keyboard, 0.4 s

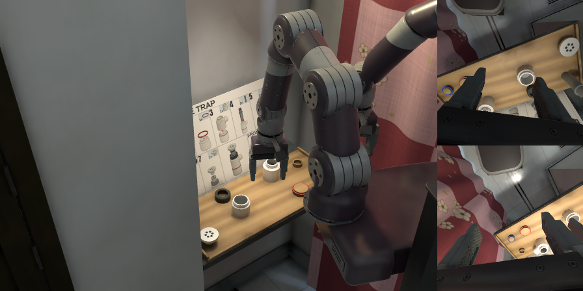R 322 850 1073, 0 100 0, -98 0 -21, 94. L 114 959 1119, -1 100 -1, -100 -1 -6, 74. Base. Camera 1182, -2 61 80, 100 2 0

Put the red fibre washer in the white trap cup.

L> d46 f50 w54 e5
